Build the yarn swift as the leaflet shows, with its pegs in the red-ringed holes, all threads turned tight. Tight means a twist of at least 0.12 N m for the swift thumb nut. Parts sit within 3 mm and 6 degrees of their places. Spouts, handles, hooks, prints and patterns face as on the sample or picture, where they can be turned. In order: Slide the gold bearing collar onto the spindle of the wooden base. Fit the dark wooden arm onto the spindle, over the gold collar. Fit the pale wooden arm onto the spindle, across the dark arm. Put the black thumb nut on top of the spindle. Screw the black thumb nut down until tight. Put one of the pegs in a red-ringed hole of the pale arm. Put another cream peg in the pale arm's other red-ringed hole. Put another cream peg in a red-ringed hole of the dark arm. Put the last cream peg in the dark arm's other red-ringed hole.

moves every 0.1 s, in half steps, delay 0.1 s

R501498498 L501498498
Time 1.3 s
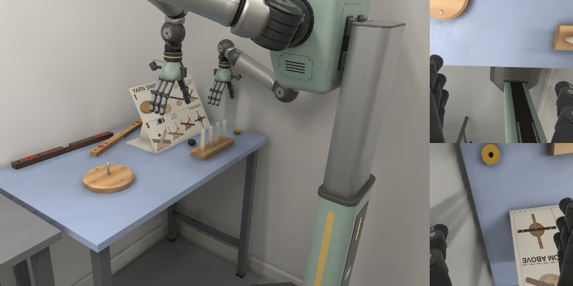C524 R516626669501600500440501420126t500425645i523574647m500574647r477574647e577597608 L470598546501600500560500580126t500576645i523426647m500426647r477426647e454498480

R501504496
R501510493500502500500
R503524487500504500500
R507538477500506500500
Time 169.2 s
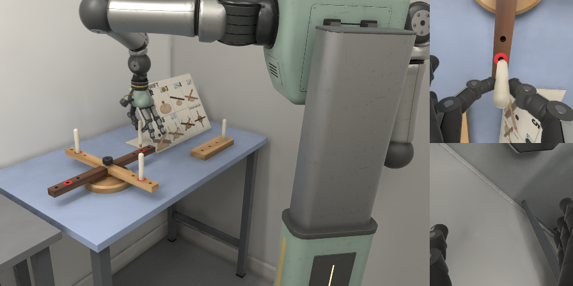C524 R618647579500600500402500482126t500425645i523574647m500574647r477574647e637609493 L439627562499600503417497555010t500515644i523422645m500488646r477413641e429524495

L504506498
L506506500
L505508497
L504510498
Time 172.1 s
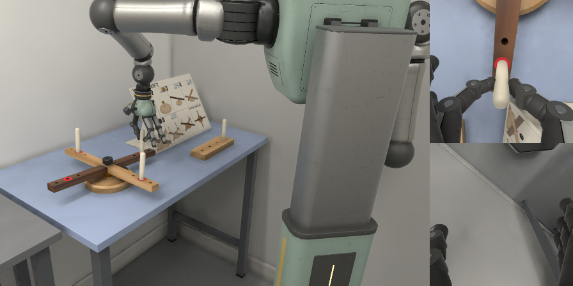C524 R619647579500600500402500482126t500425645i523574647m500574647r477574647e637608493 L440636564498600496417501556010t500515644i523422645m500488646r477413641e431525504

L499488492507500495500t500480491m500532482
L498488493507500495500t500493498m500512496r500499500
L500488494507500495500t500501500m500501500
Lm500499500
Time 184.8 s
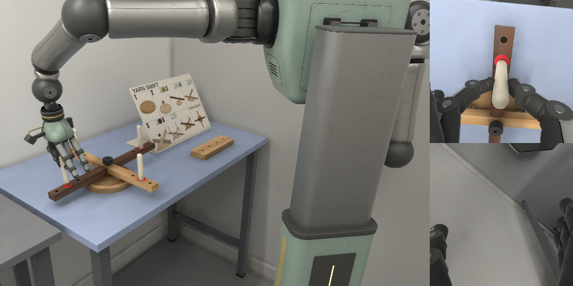C524 R618647579500600500402500482126t500425645i523574647m500574647r477574647e637608493 L393633496506600506417501556010t500514644i523411640m500487646r477421645e436522449

L504512498
L503512500
L503514500
L503514500
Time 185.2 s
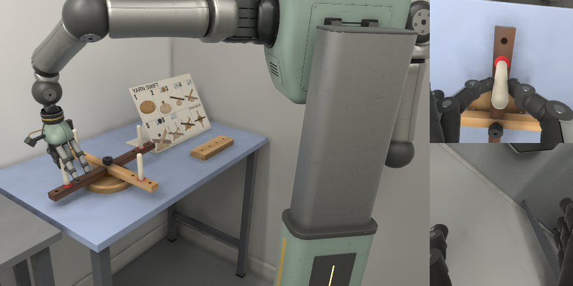C524 R619647579500600501402500482126t500425645i523574647m500574647r477574647e637608493 L393635497506600506417501556010t500514644i523411640m500486645r477421645e435523450

L501514498
L501514498
L504514498
L501498498
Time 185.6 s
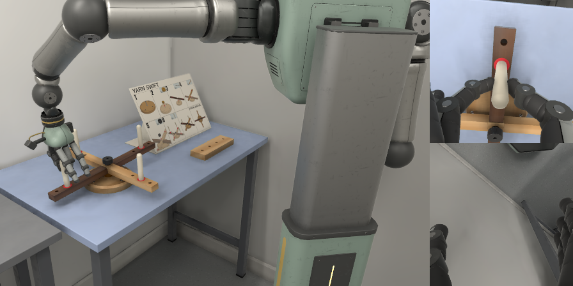C524 R619647579500600501402500482126t500425645i523574647m500574647r477574647e637608493 L393637497506600506417501556009t500514644i523411640m500486645r477421645e435523451

L501498498500500500500
hold
hold
hold
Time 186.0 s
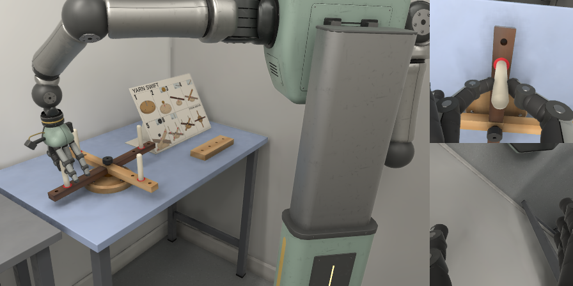C524 R618647579500600500402500482126t500425645i523574647m500574647r477574647e637608493 L393637497506600506417501556009t500514644i523411640m500486645r477421645e435523451

hold
L504496498499500502500
L506494500497500503500
L506490502495500503500
L506486502493500505500
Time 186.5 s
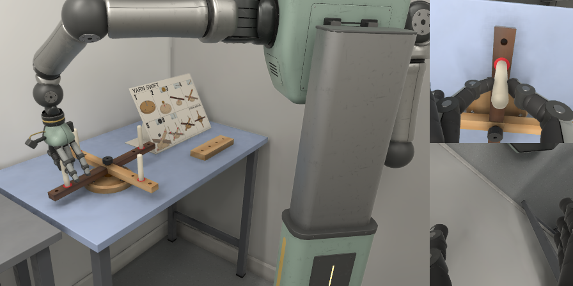C524 R618647579500600500402500482126t500425645i523574647m500574647r477574647e637608493 L393636497505600505417501556010t500514644i523411640m500486646r477421645e435523451

L506486502493500505500
L504490501496500505500
L504494501
hold
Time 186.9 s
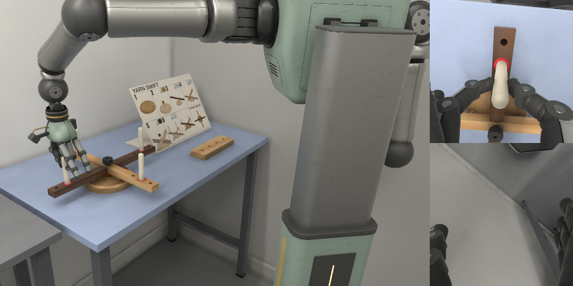C524 R619647579500600500402500482126t500425645i523574647m500574647r477574647e637608493 L394634498502600501417501556010t500514644i523411640m500486646r477421645e435522451

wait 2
Lt500481491m500531483r500501500
Lt500493498m500512496r500501500
Lt500501500m500500501r500499500
Lm500499500r500499500
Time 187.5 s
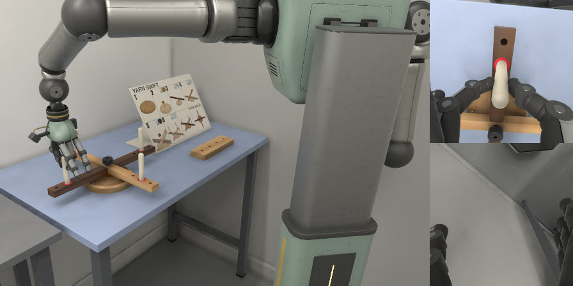C524 R618647579500600500402500482126t500425645i523574647m500574647r477574647e637608493 L394634498502600501417501556011t500515644i523411640m500486646r477422645e435522451

Lt500500499
Lt500500499m500500499
Lt500502499m500498499
Lt500508500i500496497m500493499r500493496
Lt500510501i500493495m500492500r500487493
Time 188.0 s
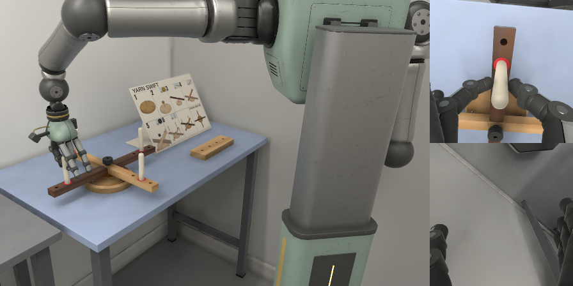C524 R618647579500600500402500482126t500425645i523574647m500574647r477574647e637608493 L394634498502600501417501556018t500518644i523410640m500482646r477420644e435522451

Lt500508501i500490492m500494501r500486492
Lt500504501r500489492
Lr500494495
Li500493494r500496496
Li500494495r500494496
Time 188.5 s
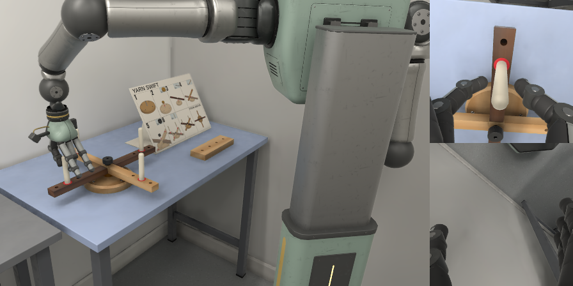C524 R618647579500600500402500482126t500425645i523574647m500574647r477574647e637608493 L394634498502600501417501556031t500525645i523404635m500476647r477407637e435522451

Li500494494
Li500497498
Li500498498r500494494
L501496498t500502500m500498500
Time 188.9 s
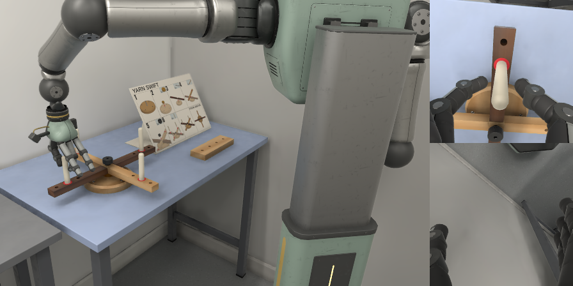C524 R618647579500600500402500482126t500425645i523574647m500574647r477574647e637608493 L394634498502600501417501556032t500525645i523399630m500476647r477402633e435522451

L503488497t500506500i500499499m500495500
L504476498t500509500m500492500
L504460498t500511500m500489500r500499500
L505446497t500512500m500488500r500500501
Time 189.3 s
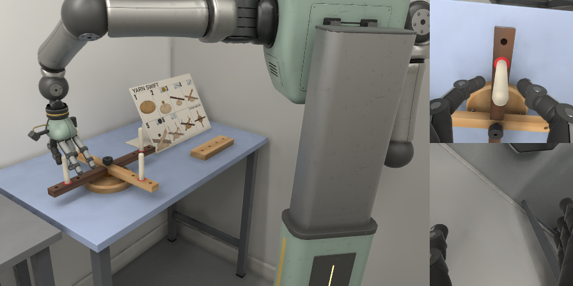C524 R618647579500600500402500482126t500425645i523574647m500574647r477574647e637608493 L394631498502600501417501556043t500531645i523397629m500470647r477398629e436521449

L513438490498496499500t500510500r500500501
L527438481498492499500
L551456465499490502500e529466451
L575480448499488502500r500499499e540456437
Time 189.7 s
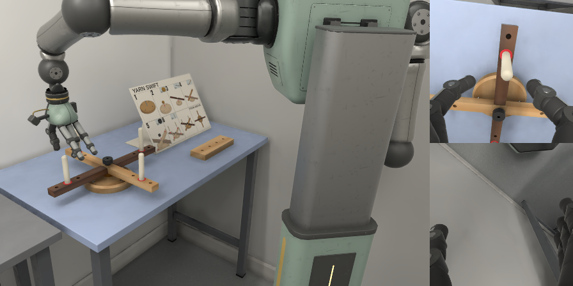C524 R618647579500600500402500482126t500425645i523574647m500574647r477574647e637608493 L397619496502600500416501554062t500540645i523397629m500461647r477398630e439519443

L586496442499488502500m500499500
L585508443502488501500
L573514451500488500500
L558512463500490500500
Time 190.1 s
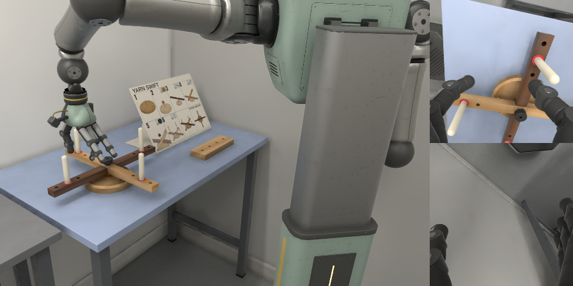C524 R619647579500600500402500482126t500425645i523574647m500574647r477574647e637608493 L414618484500600500411500546064t500542645i523397629m500460647r477399631e449512429

L542508472500494500500
L526504482500496500500
L512500492
hold
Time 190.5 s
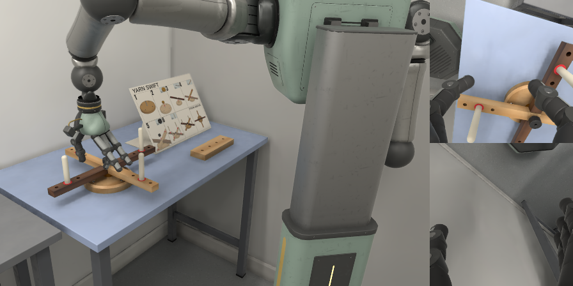C524 R618647579500600501402500482126t500425645i523574647m500574647r477574647e637608493 L424620478500600500409500541064t500542645i523397629m500460647r477399631e455510423

hold
hold
hold
L503498500
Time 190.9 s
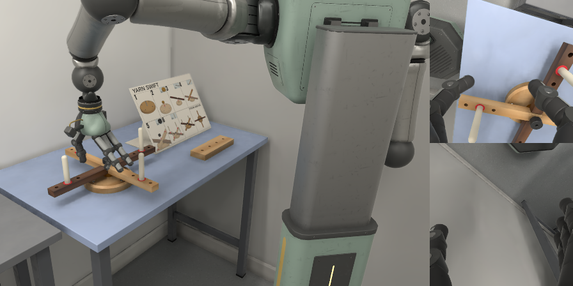C524 R618647579500600501402500482126t500425645i523574647m500574647r477574647e637608493 L423620478500600500409500541064t500542645i523397629m500460647r477399631e455510423

hold
hold
hold
hold
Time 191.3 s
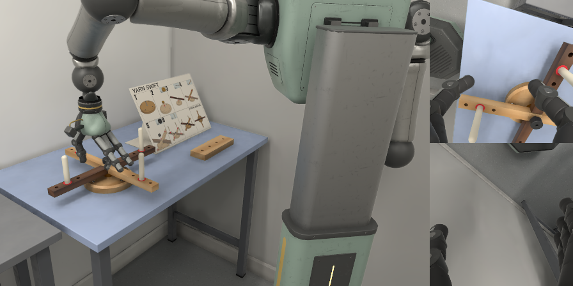C524 R618647579500600501402500482126t500425645i523574647m500574647r477574647e637608493 L424620478500600500409500541064t500542645i523397629m500460647r477399631e455510423

hold
hold
hold
hold
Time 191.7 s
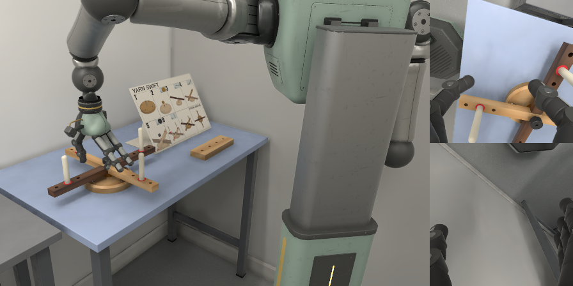C524 R618647579500600501402500482126t500425645i523574647m500574647r477574647e637608493 L424620478500600500409500541064t500542645i523397629m500460647r477399631e455510423

done
